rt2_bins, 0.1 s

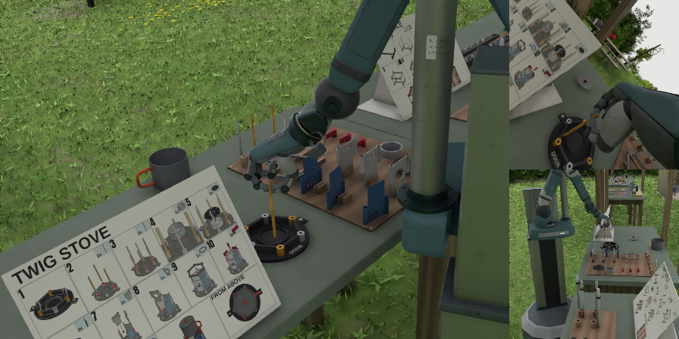R 19 473 142, -2 9 -100, -4 99 9, 0, tips 18 36 106, 20 53 107, 6 44 66. Base. Camera -865 66 737, 78 38 -49, 39 -92 -10

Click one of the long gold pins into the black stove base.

0 128 125 125 129 127 129 255 128 128 128 128 128 128 128 128 128 128 128 128
